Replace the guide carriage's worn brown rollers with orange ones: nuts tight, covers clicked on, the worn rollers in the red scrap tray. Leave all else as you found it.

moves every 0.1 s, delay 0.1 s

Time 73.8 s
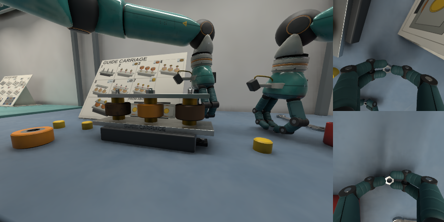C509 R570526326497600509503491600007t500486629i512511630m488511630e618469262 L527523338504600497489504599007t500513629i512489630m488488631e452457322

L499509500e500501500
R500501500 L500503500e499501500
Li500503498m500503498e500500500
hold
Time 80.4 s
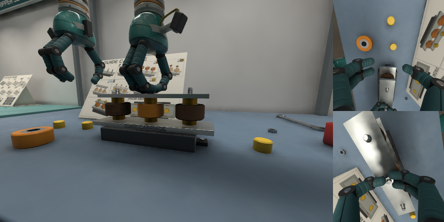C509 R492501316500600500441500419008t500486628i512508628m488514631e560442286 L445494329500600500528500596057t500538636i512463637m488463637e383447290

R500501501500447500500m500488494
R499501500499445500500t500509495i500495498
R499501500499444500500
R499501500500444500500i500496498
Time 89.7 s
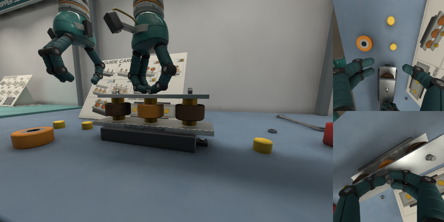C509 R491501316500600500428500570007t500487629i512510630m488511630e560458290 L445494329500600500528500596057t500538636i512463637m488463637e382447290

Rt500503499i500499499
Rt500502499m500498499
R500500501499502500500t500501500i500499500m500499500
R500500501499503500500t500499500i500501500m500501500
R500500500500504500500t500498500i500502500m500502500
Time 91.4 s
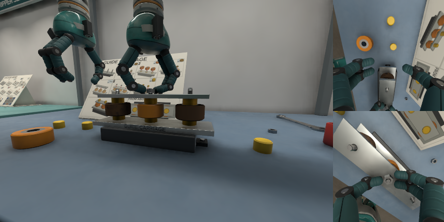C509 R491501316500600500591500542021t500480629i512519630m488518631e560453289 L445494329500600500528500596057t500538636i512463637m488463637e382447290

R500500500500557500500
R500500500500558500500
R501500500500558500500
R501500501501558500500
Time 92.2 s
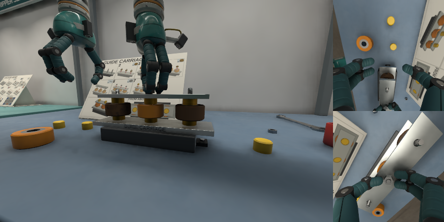C509 R491501316500600500527500404021t500480629i512519630m488518631e560448288 L445494329500600500528500596057t500538636i512463637m488463637e382447290

R500500499500558500500
R500500499500557500500
R500500500500558500500
R500500500500558500500
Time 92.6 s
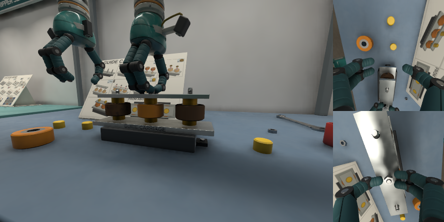C509 R492501316500600500443500418021t500480629i512519630m488518631e560443286 L445494329500600500528500596057t500538636i512463637m488463637e382447290

R500500500500554500500
R500500500500533500500
R500500500500512500500
hold
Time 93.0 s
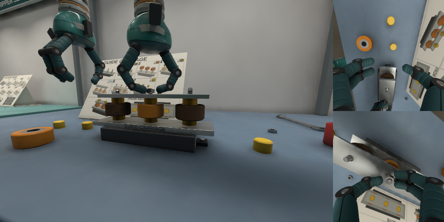C509 R491501316500600500404500473021t500480629i512519630m488518631e559439285 L445494329500600500528500596057t500538636i512463637m488463637e382447290

hold
R500500500500501500500t500504500i500496500m500496500
R500500500500502500500t500505500i500495500m500495500
R500500500500500500500t500505500m500495500
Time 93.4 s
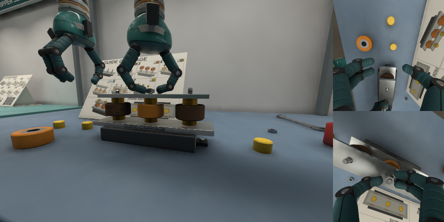C509 R491501316500600500403500478021t500481629i512519630m488518631e559439285 L445494329500600500528500596057t500538636i512463637m488463637e382447290

R500500500500497500500t500504500i500495500m500495500
R500500500500496500500i500495500m500495500
R500501500500493500500t500500499i500499500m500498499
R500501500500474500500t500504496i500497498m500496497
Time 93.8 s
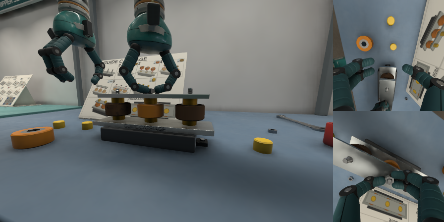C509 R491501316500600500403500476011t500486630i512513630m488514631e559439285 L445494329500600500528500596057t500538636i512463637m488463637e382447290

R500501500500453500500t500507494i500495496m500493495
R500500500500443500500m500494497
R500499499500442500500t500507496m500494497
R500499499500442500500t500507496i500496498m500494497
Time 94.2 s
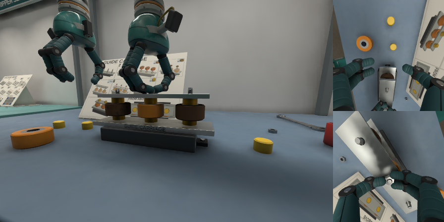C509 R491501316500600500433500425007t500487628i512511629m488512629e560443286 L445494329500600500528500596057t500538636i512463637m488463637e383447290

R500499499500442500500t500508495i500495498m500493496
R500499499500442500500i500496498
R501499499500442500500t500510495i500494498m500491496e501503501
R501499499500441499500t500509496m500492497
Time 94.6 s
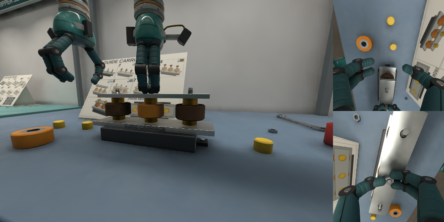C509 R491501316499600500503500400007t500487628i512510629m488511629e560447288 L445494329500600500528500596057t500538636i512463637m488463637e383447290

R501499499500442499500i500495499
R501499499499442500500t500508496i500496498m500493497
R501499499499442500500i500497498m500494497
R501499499500442500500t500507497i500498499
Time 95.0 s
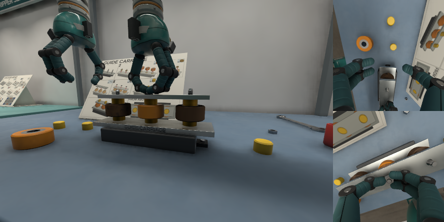C509 R491502316500600500585500448006t500486629i512509629m488510630e560450288 L445494329500600500528500596057t500538636i512463637m488463637e383447290

R501499499500442500500t500506497m500495498
R501500500500442500500i500498499m500496498
R501500500500442500500
R502500500500442500500t500505497i500499499
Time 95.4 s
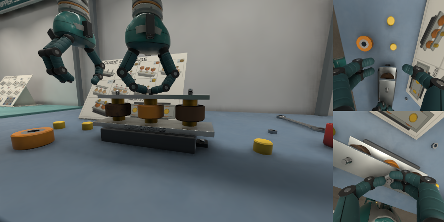C509 R491502316500600500595500532007t500486629i512510630m488511630e560453289 L445494329500600500528500596057t500538636i512463637m488463637e383447290

R501500500499442500500
R501499500499442500500
R501499500499442500500
R501500500500442500500
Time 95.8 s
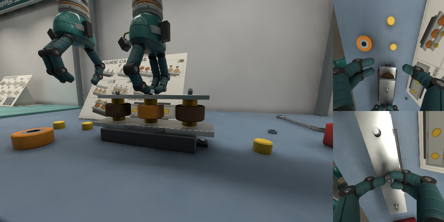C509 R491501316500600500536500593007t500486629i512510630m488511630e560456290 L445494329500600500528500596057t500538636i512463637m488463637e382447290

R501500501500442500500
R501499501499442500500t500507497i500497499m500495498
R500499500499446500500
R500500500500466500500
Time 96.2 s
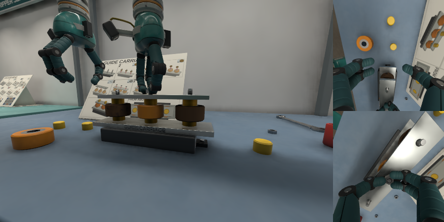C509 R491501316500600500451500587007t500486629i512510630m488511630e560458290 L445494329500600500528500596057t500538636i512463637m488463637e382447290

hold
Rt500504498
Rt500503499i500499500m500496498
hold
hold
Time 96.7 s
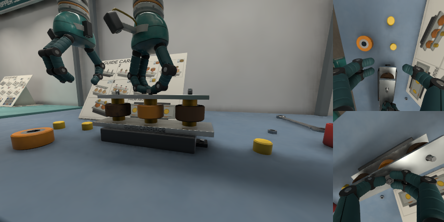C509 R491501316500600500428500569007t500487629i512510630m488511631e560458290 L445494329500600500528500596057t500538636i512463637m488463637e382447290

R500500500500501500500t500502499m500498499
R500499500500503500500t500500499i500500499m500499500
R500499500500504500500t500499500i500501500m500501500
R500500500500508500500t500497500i500503500m500503500
R500500500500526500500t500496500i500504500m500504500
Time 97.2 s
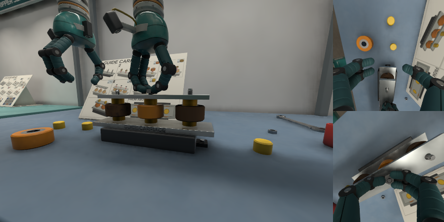C509 R491501316500600500431500572009t500485630i512511630m488512631e560458290 L445494329500600500528500596057t500538636i512463637m488463637e382447290

R500500500500546500500t500494500i500507500m500506499
R500500501500556500500t500497500i500507500m500506499
R500500501500558500500m500503500
R500499500501558500500i500502500m500501500
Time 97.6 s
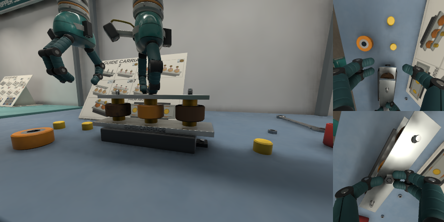C509 R491501316500600500482500598020t500480630i512517630m488517631e560457290 L445494329500600500528500596057t500538636i512463637m488463637e382447290

R500500500501558500500
R500500500500557500500i500499500e500493499
R500500500500557500500
R500500500501558500500
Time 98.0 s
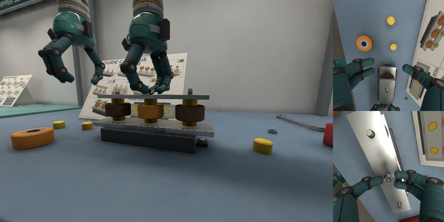C509 R491501316500600500564500577021t500480630i512519630m488519631e560455289 L446494329500600500528500596057t500538636i512463637m488463637e382447290

R500500500501558500500
R500500501501558500500
R500500501500557500500
R500500500500557500500
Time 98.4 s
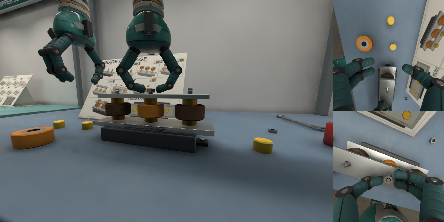C509 R491501316500600500600500500021t500480630i512518630m488519631e560452289 L446494329500600500528500596057t500538636i512463637m488463637e382447290

R500500500501558500500
R501500500501558500500e502490497
R501500500500558500500
R501500500500557500500
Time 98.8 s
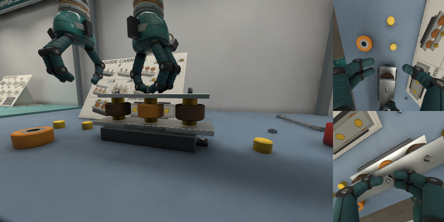C509 R491501316500600500565500424021t500480630i512518630m488519631e560449288 L445494329500600500528500596057t500538636i512463637m488463637e383447290

R500499500500558500500
R500500500500558500500
R500500500501557500500
R500500500501557500500
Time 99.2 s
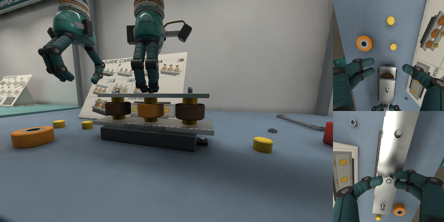C509 R492500316500600500483500401021t500480630i512518630m488519631e560445287 L446493329500600500528500596057t500538636i512463637m488463637e383447290

R501500499500558500500
R500500499500558500500
R500500500500554500500e498487495
R500500500500534500500
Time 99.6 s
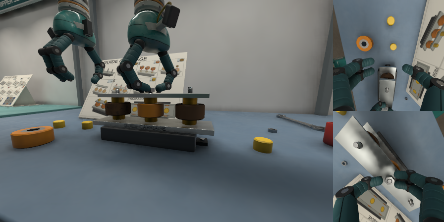C509 R492500316500600500414500449021t500480630i512518630m488519631e560441286 L445493329500600500528500596057t500538636i512463637m488463637e382447290

R500500500500512500500
R500500500
hold
hold
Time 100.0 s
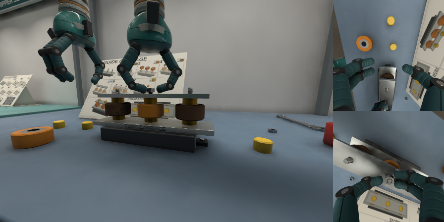C509 R492501316500600500403500478021t500480630i512518630m488519631e559439285 L445494329500600500528500596057t500538636i512463637m488463637e382447290

hold
R500501500500503500500t500505500i500495500m500495500
R500501500500505500500
R500501500500502500500m500495500
R500500500500498500500t500503500i500495500m500495500
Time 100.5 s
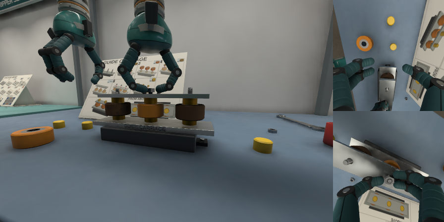C509 R492501316500600500402500481015t500484630i512515630m488516631e559438285 L445494329500600500528500596057t500538636i512463637m488463637e382447290

R500500500500496500500t500503500m500500499
R500500500500492500500t500499499i500501500m500499499
R500500500500475500500t500500498i500500499m500498498
R500500500500457500500t500501498i500499499m500496499
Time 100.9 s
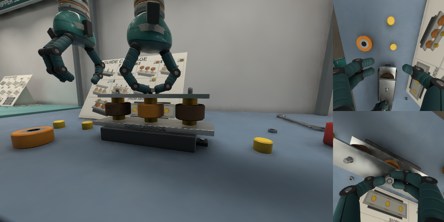C509 R492501316500600500403500475010t500486630i512512631m488514631e559439285 L445494329500600500528500596057t500538636i512463637m488463637e383447290

R500500500499448500500t500501499i500499499m500497499
R500500500499446500500t500503499i500498499m500497499
R500500500500446500500i500498499m500497499
R500500500500446500500t500504498
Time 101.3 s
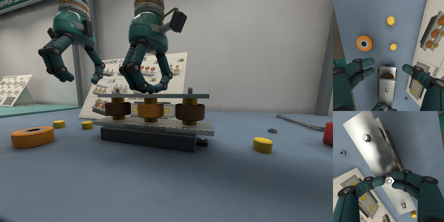C509 R492501316500600499444499417011t500485629i512512630m488513630e560443286 L445494329500600500528500596057t500538636i512463637m488463637e382447290

R499500500500446500500i500498499m500496498
R499500500500446500500t500504498
R499500499500446500500t500505498i500498499m500495498
R499500499499446500500
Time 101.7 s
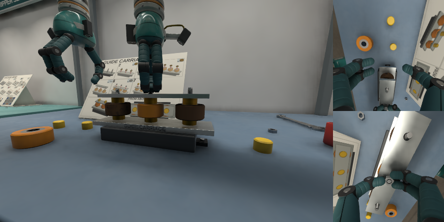C509 R491501316500600500512500401010t500485629i512511629m488513630e560447287 L445494329500600500528500596057t500538636i512463637m488463637e382447290

R500500499499446500500
R500500499500447500500
R500500498500446500500
R500500498500446500500
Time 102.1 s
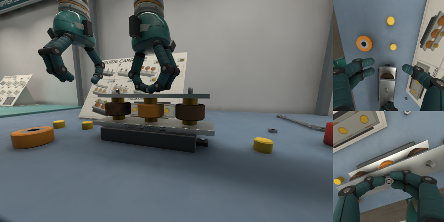C509 R491501316500600500580500440009t500485629i512510629m488512630e560451288 L445494329500600500528500596057t500538636i512463637m488463637e383447290

R500500498500446500500
R501500498500446500500
R501500498499446500500
R501500498499446500500
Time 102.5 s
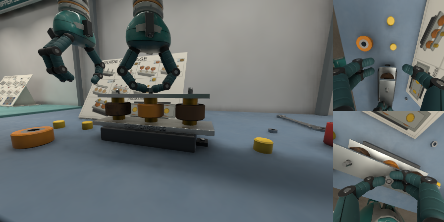C509 R491501316500600500596500527009t500485629i512510629m488512630e560453289 L445494329500600500528500596057t500538636i512463637m488463637e383447290

R502500499500446500500
R502500499500446500500
R502500499500446500500
R502500500500447500500
